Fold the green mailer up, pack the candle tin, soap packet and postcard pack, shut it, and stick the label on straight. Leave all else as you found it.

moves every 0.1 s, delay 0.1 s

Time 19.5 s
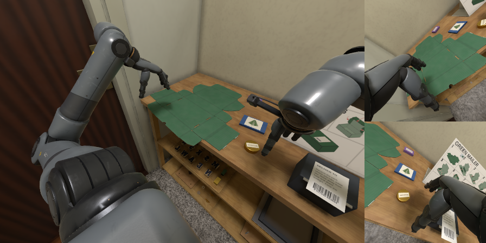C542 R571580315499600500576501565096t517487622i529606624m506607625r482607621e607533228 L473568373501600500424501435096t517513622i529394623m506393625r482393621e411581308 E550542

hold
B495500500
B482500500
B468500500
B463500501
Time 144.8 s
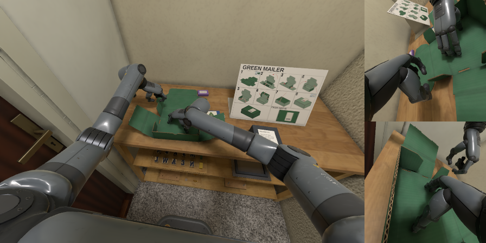C550 R496651367499600502418498557096t517487622i529606623m506606625r482607621e576592289 L463632401497598517403501477013t517474607i526433609m506456575r487460567e433593304 E508550

Rm500507500
L500504502
L501506502i500501500
Rm500505499 L501511502499500501500
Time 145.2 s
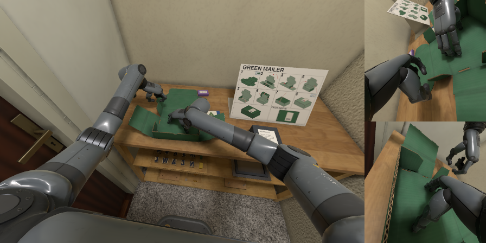C550 R496651367499600502418498557096t517487622i529606623m506608625r482607621e577592289 L464633402497598517403501477013t517474607i526433609m506456575r487460567e434593304 E508550

L502515503t500499500i500501500
L503516503t500498500i500501500
L503516502t500499500
Rm500502500 L502513501500501500500t500499500i500502500
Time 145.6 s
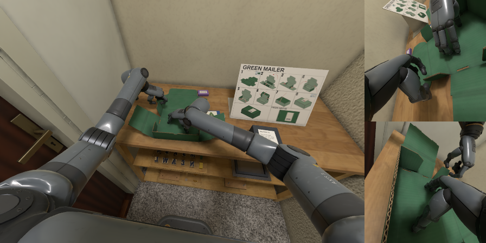C550 R496651366499600501418498557096t517486622i529606623m506609624r482607621e576592289 L465638402496599516403500476011t517473608i526434609m506456575r487460567e435593304 E508550

Rt501503501 L501510502i500501500
Rm500501501 L500506502t500496500i500505500
Rt502503501 L500503502
Rm500500501 Lt500496500i500505500
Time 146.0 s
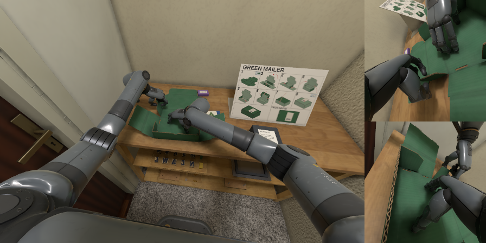C550 R496651366499600501418499557096t517486621i529606623m506609624r482607621e576592289 L465641401496599517403500477007t517471608i525437609m506456575r487460567e436593304 E508550

Rt502504501 Li500505500
Li500505500
Rm500499501 Lt500498500i500505500
Rt502505502 Lt500497500i500505500
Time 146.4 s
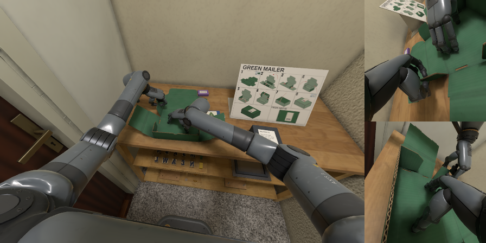C550 R496651366499600501418498557096t517486621i529606623m506609624r482607621e576592289 L465641402496599517403500477001t518468608i525444609m506456575r487460567e436593304 E508550

Rm500498501 Lt500496500i500505500
Lt500496500
Rt502506502 Lt500497498i500503498
Rm500497502 Lt501490494i499510493m500500497r500500498
Rt502506502 Lt503482489i499516487r500500497
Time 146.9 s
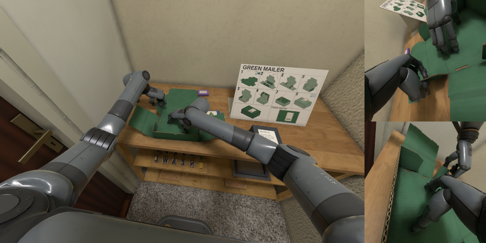C550 R496651367499600501418498557096t517486622i529606623m506609624r482607621e576592289 L465641402496599517403500477000t517465608i524447610m506456575r487460567e436593304 E508550

Rt502507502m500496502 Lt504480488i499518485m500500497r500500497
Lt504480489i499519486m500500497r500500497
L498500500m500500497r500500497
Rt502507502m500495501 L498498498501499501500i499520485m500500497r500500497
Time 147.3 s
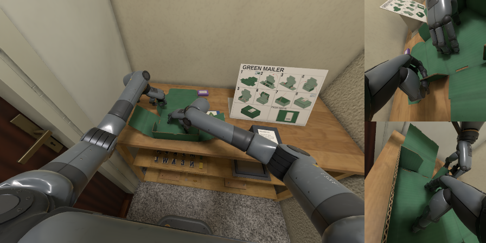C550 R495651366499600501418498557096t517487622i529606623m506610624r482607621e576592289 L466641401496599517403500477000t517463607i524447609m506456571r487460563e436593304 E508550

Rt502507502m500494501 L498496493502499501500m500500497r500500497
Rt502508502 L499494489503500501500
Rm500493502 L499493485503500502500m500500497r500499497
Rt503509503 L499493482503500502500
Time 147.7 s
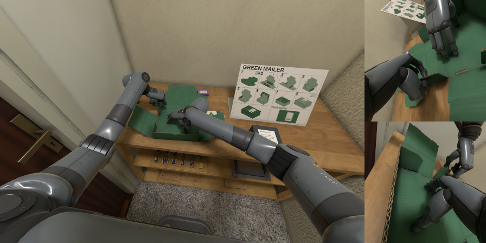C550 R495651366499600501417499556096t516486621i529606623m506610624r482607621e576591289 L466639398496598520403501477000t517462607i524447609m506456567r487460559e433598300 E508550

Rt503510503m500492502 L500494480504500502500t503484490m500500497
L501495480504500501500i499520483m500499498r500499499
Rt502511502 L502498479504500501500
Rt501510502m500492502 L502502479503500501500e496516477
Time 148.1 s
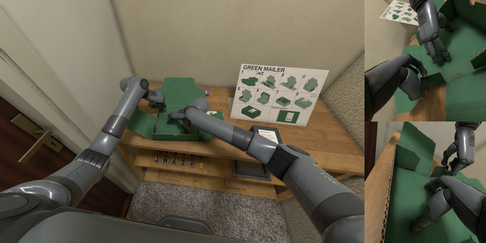C550 R495651366499600501417499556096t518487622i529606623m506608624r482607621e576591289 L467636390494596526403500477000t516461607i524448610m506456564r487458557e429605290 E508550

R504513500m500492503 L501506479503501501500
Rt500508502 L500510479503501502500
Rt500506501 L499515480503500502500
Rt500504500 L498519482502500501500
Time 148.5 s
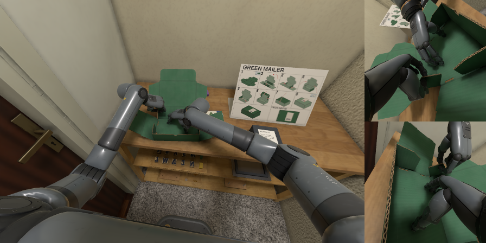C550 R495651366499600502417498556096t518489622i529606623m506606625r482607621e576592289 L467636383492594533403500477000t515462606i524449609m506455564r487458557e427611281 E508550

Rt500503500m500495501 L498522487501501501500
R504514504t501502500m500496500 L499525492501501501500
R504508504t502503501m500497500r500502499e501497502 L499524497
R505499504t502507502i500497501m500494500r500500499 L499520501t507481491i499517487r500499500
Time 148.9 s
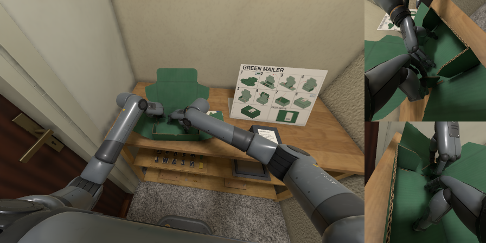C550 R495651366499600502417498556096t516489621i529606623m506605626r482605622e576592290 L466640377492592538403501477000t515463606i524450608m506455564r487458557e426615273 E508550

R508483502498505500500t502503501i500499500m500496500r500503499 L499516503t506481490i499517488
R511466498500509501500t500501501i500497501m500496500r500498499
R519457492502514502500t499495500i500501500m500504500r500501500
R525457487503519503500t499499501i500497501m500500499r500496500
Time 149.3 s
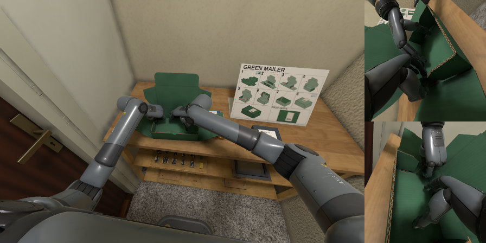C550 R498643364499600501421499562092t518493623i529604624m506601625r482606621e582590288 L466643375492592539403501477000t516464606i524450608m506454562r486457557e426615270 E508550

R530461485503522503500t500497499i500501500m500504499r500500501 L498509500
R534464485503522503500t500499500i500501500m500502499r500499500
R539469486503521503500r500501500
R544474487502519502500i500501500
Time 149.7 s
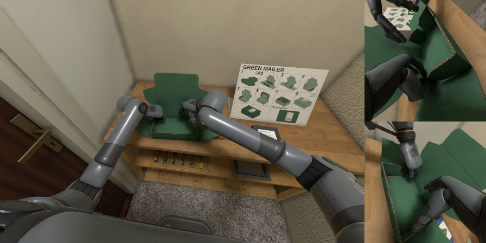C550 R510625358496600507444492582096t517490623i529603625m506604625r482604621e595592279 L466643375492592539403501477000t516464606i524450608m506454562r486457557e425616271 E508550

R547478488501516501500e529493475
R549481488501514500500r500499500
R549488488501513500500
R549496488501512500500i500501500m500499500
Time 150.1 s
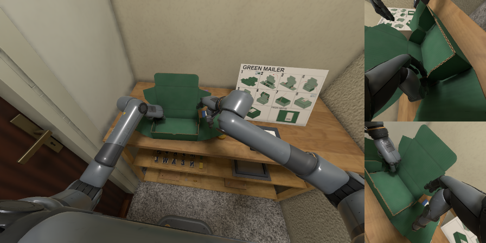C550 R530614353496599512467487593096t517490623i529603625m506604624r482604621e607590267 L466643375492592539403501477000t516464606i524450608m506454562r486457557e425616271 E508550

R547507488501509500500t500501500
R546518487501507500500i500499500
R543524488501506499500i500499500
R541526488501506499500e514492463
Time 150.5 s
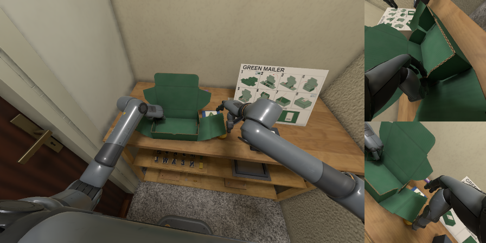C550 R551616347496599515481484597096t517491623i529603625m506604624r482604621e617588250 L466643375492592539403501477000t516464606i524450608m506454562r486457557e425616271 E508550

R531521491501504500500i500501500
R521515494500502500500
R510509498
R503504501500501499500
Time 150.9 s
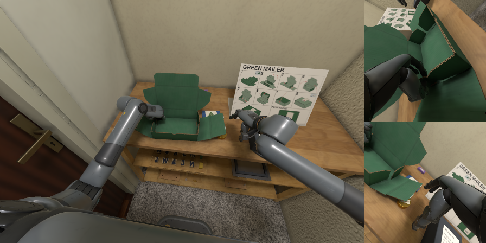C550 R564624342497599517487483598096t517491623i529603624m506603624r482604621e622585237 L466643375492592539403501477000t516464606i524450608m506454562r486457557e425615271 E508550

hold
hold
hold
hold
R500500501
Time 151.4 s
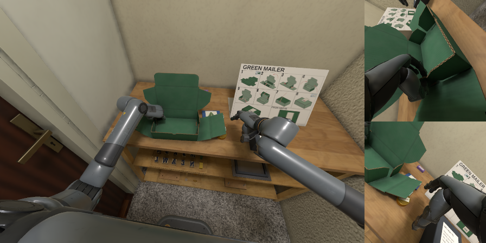C550 R565625342498599517487483598096t517491623i529603625m506603624r482604621e622586237 L466643375492592539403501477000t516464606i524450608m506454562r486457557e425615271 E508550

R500499500
R499499499
R499500500
hold
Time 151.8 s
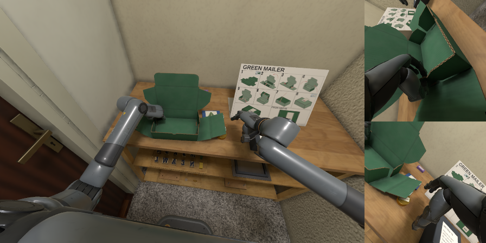C550 R565625341498599517487483598096t517491623i529603625m506603624r482604621e622585236 L466643375492592539403501477000t516464606i524450608m506454562r486457557e425616271 E508550

hold
R500507502
R500514503
R501523505501500501500
R500529506502500501500r500499500
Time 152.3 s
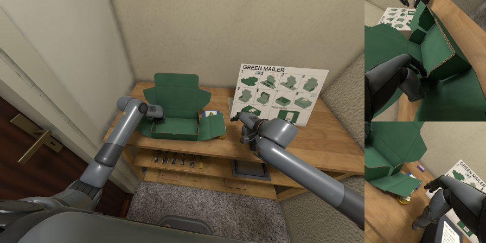C550 R566627342498599517487483598096t517491623i529603625m506603624r482604621e621587236 L466643375492592539403501477000t516464606i524450608m506454562r486457557e425616271 E508550

R495530505502500501500
R490523506502499500500t500501500i500499500m500499500r500499500
R482508507501497500500r500499500
R476491507500494500500t500503501i500498500m500497500r500497500
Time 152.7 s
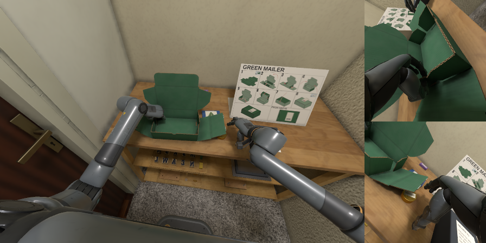C550 R564638344497598520487480597095t517491623i529602625m506603624r482603621e617594235 L466643375492592539403501477000t516464606i524450608m506454562r486457557e425616271 E508550

R474477507500489500500i500498500
R473471509501484500500t500504501i500497500m500497500r500498500
R471471511502481501500t500505501m500499501r500497500
R469474512502479501500t500511501i500496501m500497500r500496500
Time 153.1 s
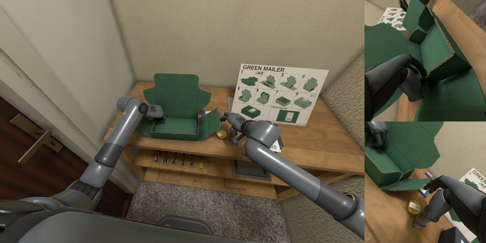C550 R553630347494598520472479594089t517494624i528599625m506600624r483600621e617591243 L466643375492592539403501477000t516464606i524450608m506454562r486457557e425616271 E508550

R466480512502478501500t500521501i499490502m500494500
R465488512503478502500t500523501i499488502m500493500r500496500
R468495512504480503500t501528497i499484500m500490500
R473500511504481504500t501519497i499488499m500491500r500495500
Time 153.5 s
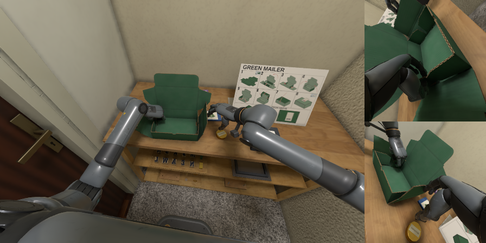C550 R539622351485597521445475579062t517514625i527589627m506594625r483596621e618584255 L466643375492592539403501477000t516464606i524450608m506454562r486457557e425616270 E508550

R478505509504482504500t499486499i500502498r501492500
R482508509505483505500t499486500i500500498m500490500r501486500
R484511508505484506500t499483500i501506498m500498500r501494500
R485514507505484507500t500494500m500499500r500498500
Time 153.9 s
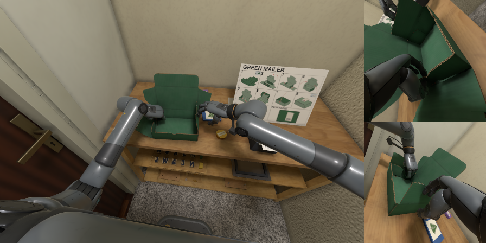C550 R528623354473594521427466559049t517517624i527580625m506584625r484586621e617579264 L466643375492592539403501477000t516464606i524450608m506454562r486457557e425616270 E508550

R485518506504484505500t500494500i501508500m500504500r500503500
R485518504503484503500t500499500i500505500m500501500r500499500
R485515502502486500500m500499500r500499500
R487513501501488497500t500503500i500498501m500497500r500497500
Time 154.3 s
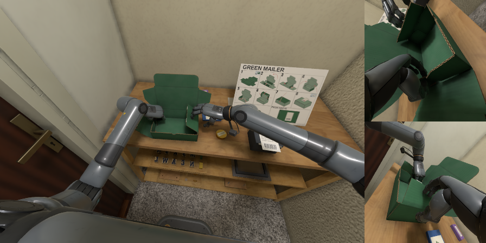C550 R522629356461590519419456538058t517510624i527584624m506584625r484584621e612578271 L466643375491592539403501477000t516464606i524450608m506454562r486457557e425616270 E508550

R490512501500490493500t500504500i500496501m500499500r500497500
R492510501500491490500t501512499i499491500m500498499r500495500
R493509501500492488500t501522497i499486499m500494499
R494508500500493487500t502525495i499484498m500492499r500495500
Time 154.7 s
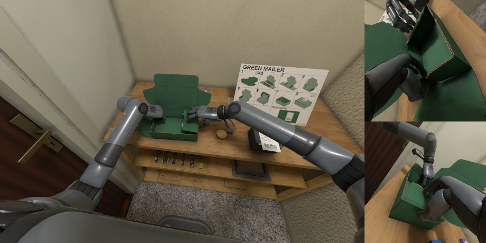C550 R518633356465593514410463524050t517515624i527582625m506582624r484580621e607580276 L466643375492592539403501477000t516464606i524450608m506454562r486457557e425616271 E508550

R494507500501493487500t503531491i499481497m500490499 Li499517486
R493507500501494486500t502526492i499486497
R492507499501494484500t502523493i499486497m500491499r500496500
R491508499501494484500t501518494m500494499r501492500
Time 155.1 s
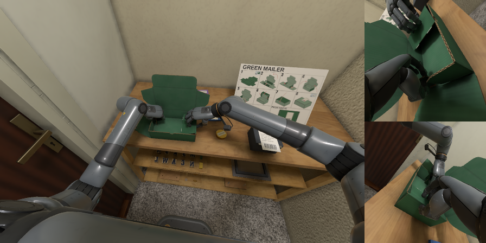C550 R517636355483598513403481514023t518531621i525568623m506571623r485575621e604576282 L465644376491592539403500477000t516464607i524450609m506455562r486457557e425615271 E508550

R492509499501495485500t501515496i499492499m500497500
R493511499501496487500
R495513499501497492500t501514496
R497513499501498498500t502518494i500495498m500499500
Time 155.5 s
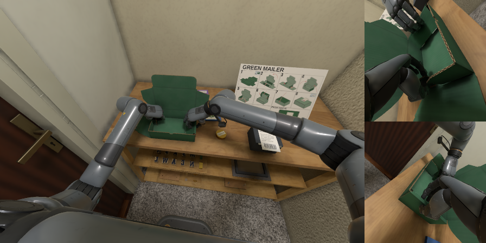C550 R517638355504599515400503507017t517531621i525562623m506566623r486568621e600572288 L465644376491592539403500476000t516464607i524450609m506455562r486457557e425616271 E508550

R500513499501499503500t503523491i500494497m500498499
R502513498502500505500t503524491i500494498m500498499e506505493
R503514498502500507500t503523491i500493498m500498499
R504516498502500509500t504526490i499488497m500494499r500495500
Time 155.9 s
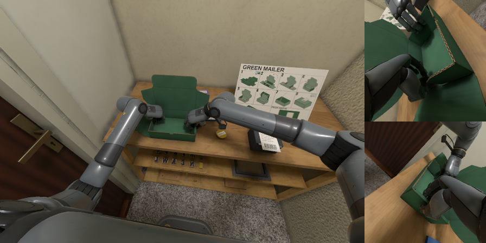C550 R518640355502598518400501506012t517534620i525561621m506565622r486568621e601572286 L465644376491592539403500476000t516464607i524450609m506455562r486457557e425616271 E508550

R505516498501500510500
R506516498501500510500i499486496
R506516498500500509500
R506514498499500508500 L502507500
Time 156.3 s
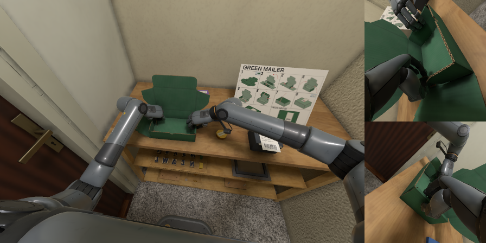C550 R519640355488597522401486505009t516538620i525564623m506563623r486563621e605575281 L465644376491592539403501477000t516464607i524450609m506455562r486457557e425616271 E508550

R505514498499500506500r500495498 L503507500
R504513499499500504500
hold
hold
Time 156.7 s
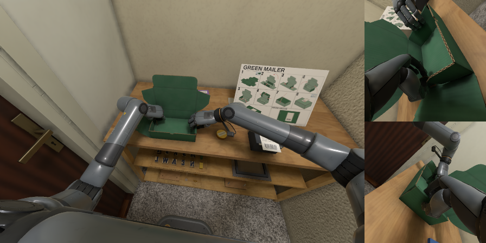C550 R520640354477595523403476505008t515540619i525565624m506565624r486564621e607579278 L466644376491592539403501477000t516464607i524450609m506455562r486457557e426616271 E508550

hold
R504508499499499503500
R504504499499498506500
R504499499500499507500
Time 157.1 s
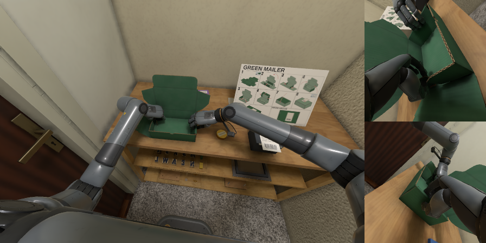C550 R520640354475594523404473504008t516541619i525565624m506565624r486564621e607579277 L466644376491592539403501477000t516464607i524450609m506455562r486457557e426616271 E508550

R503495499500499507500
R502495501t504521491i498479493m500490497
R501497502501500502500
L499507499499500501500
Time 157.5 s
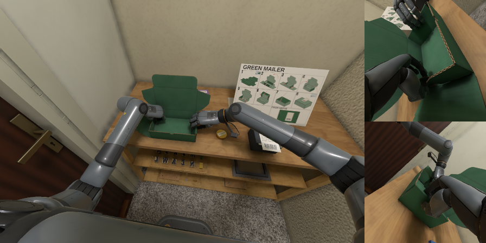C550 R520638353466592522406465502008t516541619i525565624m506565624r486564621e607582275 L466644375491592538403501477000t516464607i524450608m506455562r486457557e426616270 E508550

R500499501
Rt504523489
hold
hold
